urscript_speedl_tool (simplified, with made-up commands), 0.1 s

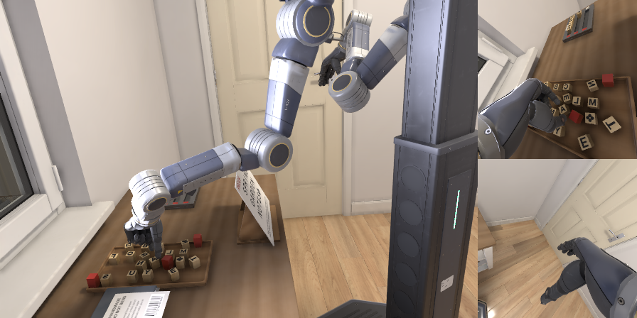R 327 216 1304, 0 100 0, -46 0 89, 96, tips 15 -12 123, 21 106 124, 4 106 125, -13 107 122, -28 104 102. L -265 492 739, 0 100 0, 58 0 -82, 13, tips 15 -27 124, 15 -67 126, 7 -43 74, -10 -40 66, -22 -39 59. Base. Camera 550, -4 34 94, 99 10 0

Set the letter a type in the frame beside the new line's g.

right: speedl(in_tool([0.000, 0.000, 0.000, 0.00, 0.00, 0.00]), a=5)
right: rq_move(0)
right: set_thumb([0.000, 0.000, 0.000])
right: set_index([0.000, 0.000, 0.000])
right: set_middle([0.000, 0.000, 0.000])
right: set_ring([0.000, 0.000, 0.000])
right: set_little([0.000, 0.000, 0.000])
left: speedl(in_tool([-0.006, -0.020, 0.006, 0.00, 0.00, 0.00]), a=5)
left: rq_move(221)
left: set_thumb([0.000, 0.000, 0.000])
left: set_index([0.000, 0.000, 0.000])
left: set_middle([0.000, 0.000, 0.000])
left: set_ring([0.000, 0.000, 0.000])
left: set_little([0.000, 0.000, 0.000])
set_base([0.000, 0.000, 0.00])
